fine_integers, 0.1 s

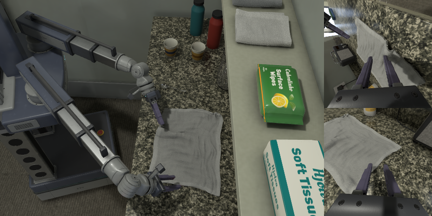R 514 -713 68, 71 17 -69, 23 -97 0, 33. L 530 -429 75, 18 -73 -66, -7 66 -74, 32. Camera 364 -1160 1174, 14 58 -80, 97 -25 -1
51359,-71251,6835,-27866,-3287,-11970,3300,52965,-42893,7498,-2079,27364,-12159,3170

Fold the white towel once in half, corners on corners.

49899,-69971,6677,-28489,-1744,-12041,3300,53681,-41093,7195,-382,26482,-10914,3170
